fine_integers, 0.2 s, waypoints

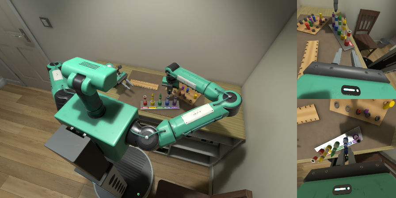R 516 -193 176, 0 0 -100, 18 -98 0, 11. L 465 103 135, -13 -89 -44, -99 15 0, 30. Base. Camera -183 -379 1044, 53 27 -80, 44 -90 -1
51585,-19332,17552,31245,2861,32,1082,46546,10345,13521,14017,-16200,8717,2978,0,0,0

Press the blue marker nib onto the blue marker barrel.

51321,-18856,16370,31298,2870,-24,0,46568,10311,13510,14029,-16206,8705,2978,-9,3,1
